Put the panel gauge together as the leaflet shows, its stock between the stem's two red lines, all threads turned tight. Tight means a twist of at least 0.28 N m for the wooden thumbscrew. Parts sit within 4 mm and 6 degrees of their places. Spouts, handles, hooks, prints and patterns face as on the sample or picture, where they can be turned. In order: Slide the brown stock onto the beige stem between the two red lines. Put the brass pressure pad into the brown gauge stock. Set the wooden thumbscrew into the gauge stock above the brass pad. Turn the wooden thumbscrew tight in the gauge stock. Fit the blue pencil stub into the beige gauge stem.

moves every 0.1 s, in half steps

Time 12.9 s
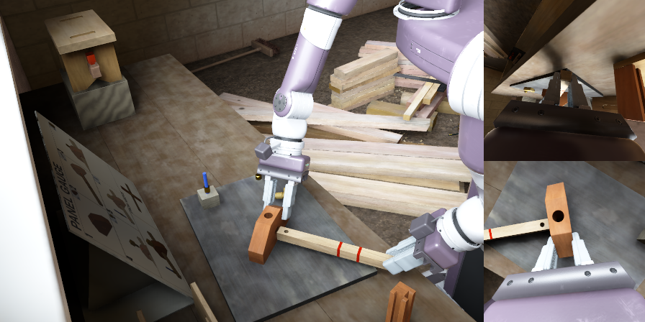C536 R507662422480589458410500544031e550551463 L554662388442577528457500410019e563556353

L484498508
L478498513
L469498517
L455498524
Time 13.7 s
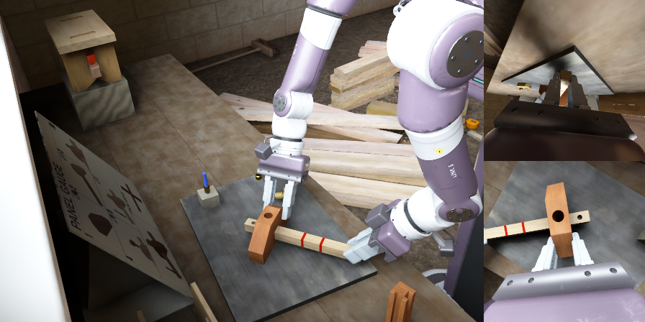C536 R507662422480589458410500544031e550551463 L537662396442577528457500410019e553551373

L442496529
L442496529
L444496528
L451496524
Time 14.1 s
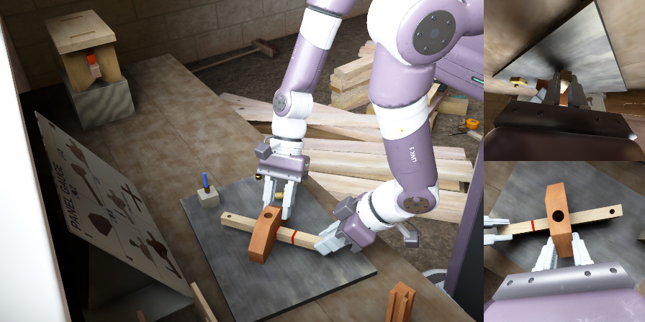C536 R507662422480589458410500544031e550551463 L525662402442577528456500410019e549549384

L463496518
L473496512
L481496510
L490498506
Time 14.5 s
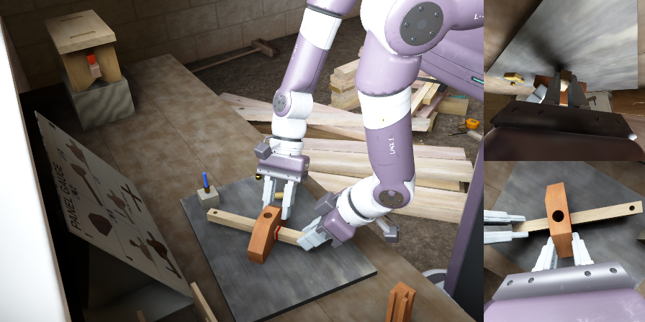C536 R507662422480589458410500544031e550551463 L518662405443577528456500410019e548548388

hold
hold
hold
hold
R502502500500500502525
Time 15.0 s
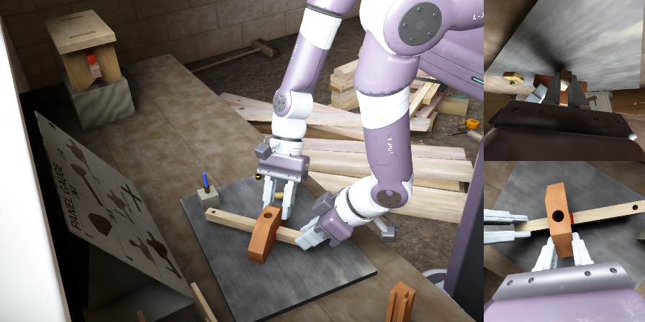C536 R507662422480589458410500544031e550550463 L518662406442577528456501410019e548549388

hold
hold
hold
R503488503
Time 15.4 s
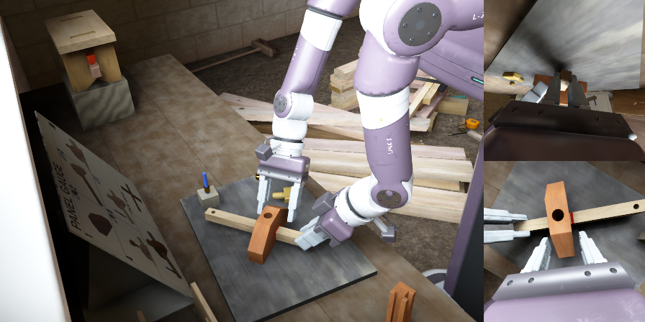C536 R507662422479588458410500544056e550551464 L518662406442577528456501410019e548549388

R508474508 L502496500500498502500
R518460519
R528446529
R539440542498500500500
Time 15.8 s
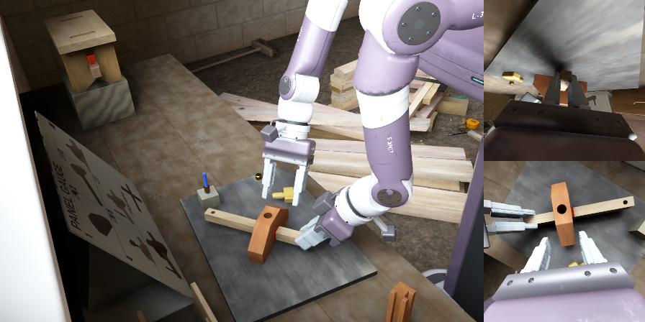C536 R511653427479588458410499544056e553543466 L518662406442577528457500410019e548549389

R548438557498498501500
R553444570496496501500
R551452582496496501500
R536464591496496501478
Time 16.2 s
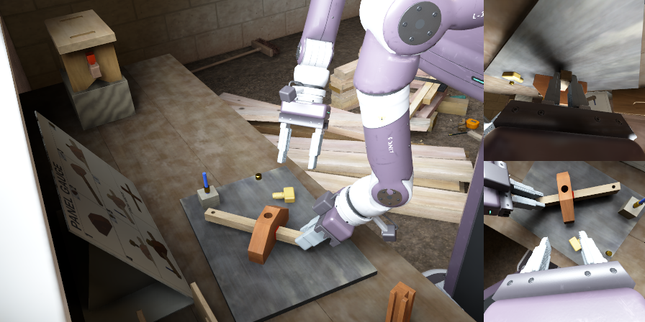C536 R520642442478586454409499542055e557528474 L518662406442577528457500410019e548549389

R512470597493496503500
R484484597493494503500
R457502588493494503500
R438518574493496503500
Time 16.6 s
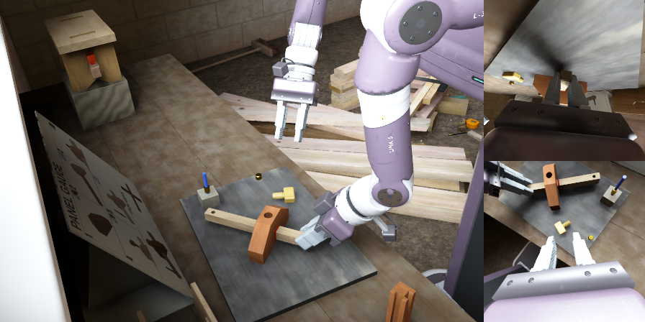C536 R515640460478583448408500538034e552525488 L518662406442577528457500410019e548549389

R427532559493496503500e421540549
R433540542
R449544525498498501500
R469536511 L504498499
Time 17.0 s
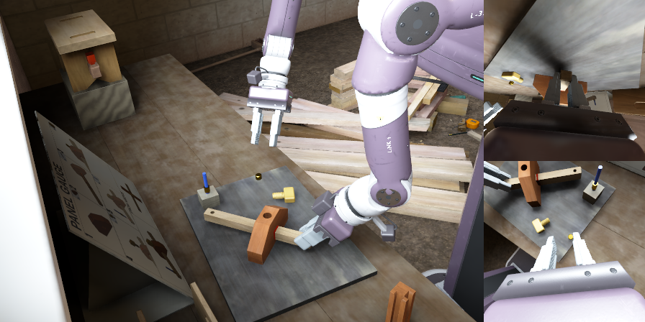C536 R502648467479581444407501536034e539535496 L517662406442577528457500410019e548549389

R485524503
R492518498501500502500
R495516497
R496512499
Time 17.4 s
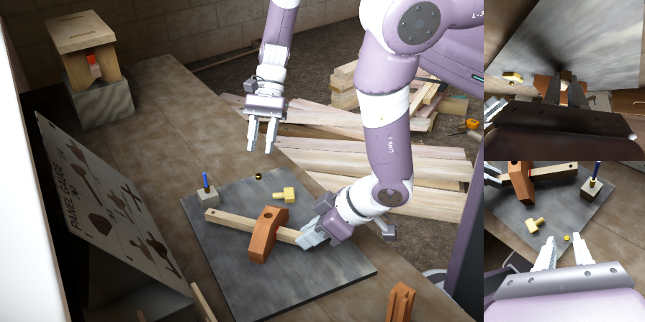C536 R500652467479581445407500536034e537540496 L518662406442577528457500410019e548549389

R500506500
hold
hold
hold
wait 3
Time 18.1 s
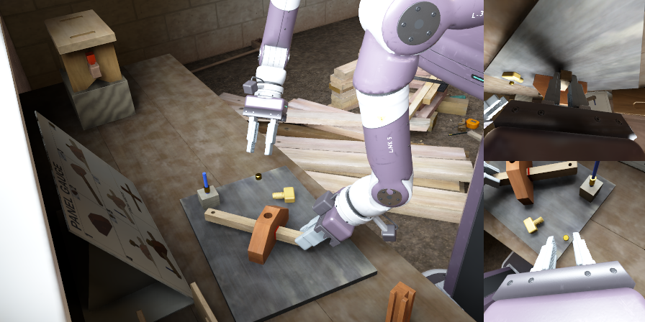C536 R500653467479581445407500536034e537541496 L518662406442577528457500410019e548549389

R501498496
hold
hold
hold
R501506496
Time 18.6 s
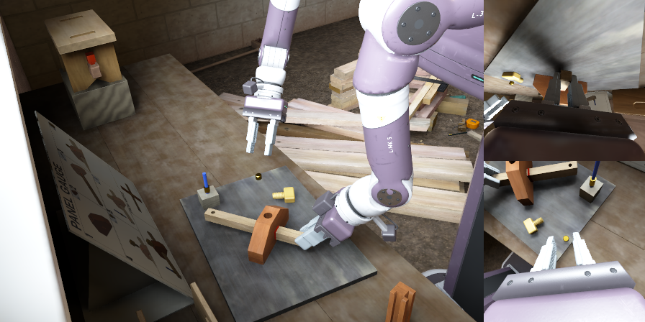C536 R500653467479581445407500536034e536541496 L518662406442577528457500410019e548549389

R500518490
R497530485498500501500
R494538480
R494540482
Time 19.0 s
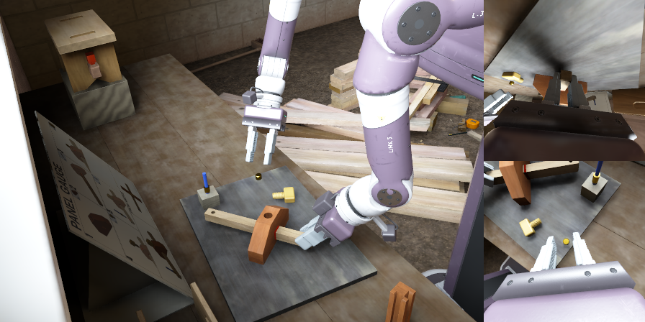C536 R499659464479580444407500536034e535548494 L518662406442577528457500410019e548549389

R497534485
R498526489
R498520491
R499510494
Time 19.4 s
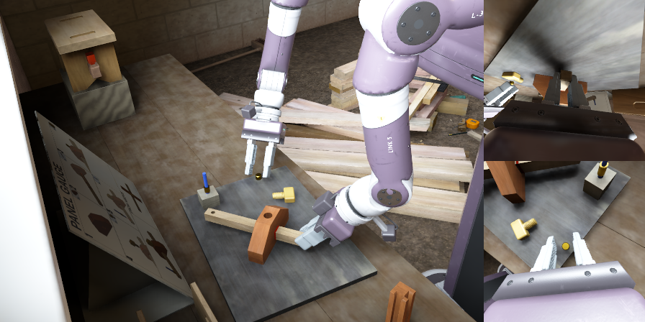C536 R498666462478580444407500536034e534554492 L518662406442577528457500410019e548549389

hold
hold
R504498501500500500466
hold
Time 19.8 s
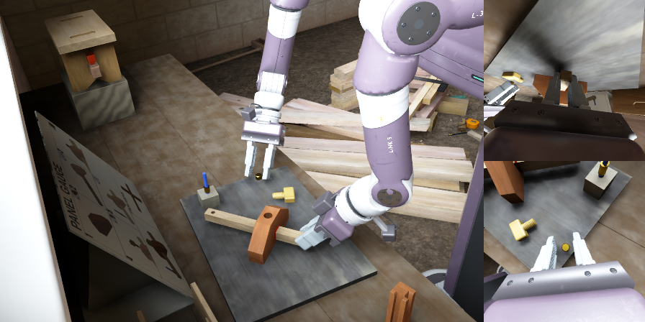C536 R498666461478580444407500536032e534554492 L518662406442577528457500410019e548549389

hold
hold
hold
hold
R501484494
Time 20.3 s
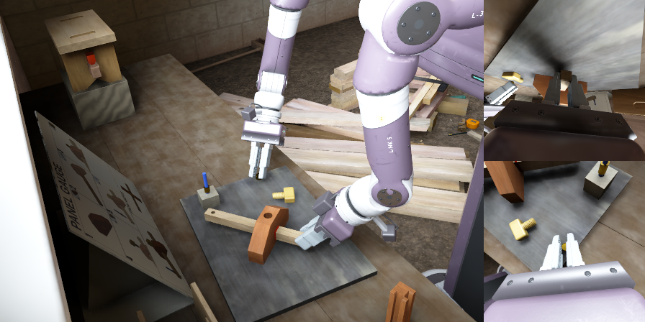C536 R498666462478580444407500536014e534555492 L518662406442577528457500410019e548549389

R503466488
R508446467
R511432443
R514430421500500500500
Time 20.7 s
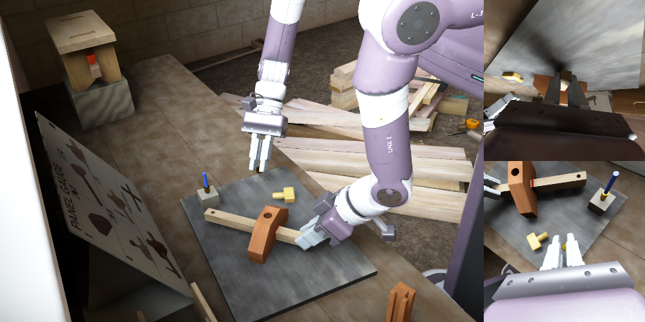C536 R499655453478580445407500537014e536545487 L518662406442577528457500410019e548549389

R516436407
R515446399498502500500
R516456395
R517468393498502500500
